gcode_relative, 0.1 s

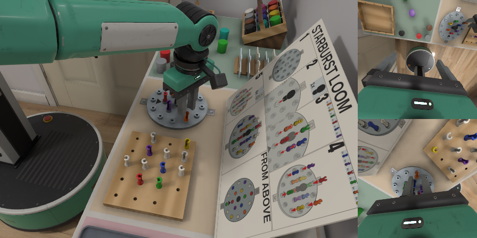R 695 -113 864, 1 0 -100, -56 -83 -1, 22. L 551 156 1119, 0 0 -100, 0 -100 0, 110. Camera 756 -556 1302, -12 67 -73, 98 22 4

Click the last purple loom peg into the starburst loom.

T1 G91 G1 X-6.8 Y-14.2 Z4.7 A0.0 B0.0 C0.5 S21.8
T2 G91 G1 X-0.1 Y0.4 Z0.0
